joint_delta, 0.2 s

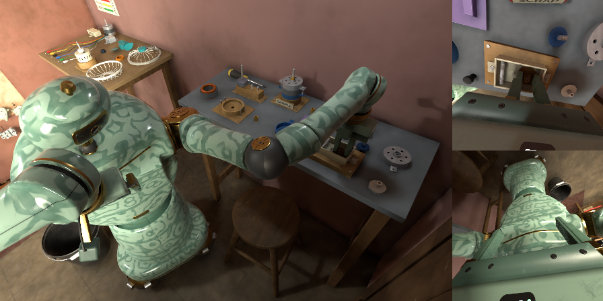R joints 147 11 -80 90 -72 130 -133, 367 3 202, -52 0 -86, -1 -100 0, 110. L joints 130 10 80 86 35 122 -32, 449 612 49, 0 1 -100, 95 31 1, 22. Torso joints 73. Base. Camera 738 112 610, -62 28 -73, 50 86 -10

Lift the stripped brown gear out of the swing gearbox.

L500499500500499500500478 B500500500
